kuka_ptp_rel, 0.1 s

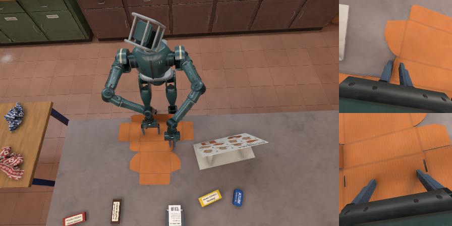R joints 93 16 -112 93 -120 65 89, 539 -32 18, 49 0 -87, 0 -100 0, 110. L joints 100 21 -118 71 -95 51 56, 653 132 63, 47 -3 -88, 0 -100 4, 20. Torso joints 423. Base. Camera 1012 162 1414, -42 -3 -91, 2 100 -4

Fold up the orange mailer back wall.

R: GRIP(110.0)
L: PTP_REL {A1 -0.94, A2 -1.04, A3 0.12, A4 -2.13, A5 0.75, A6 0.60, A7 -1.49}
L: GRIP(10.5)
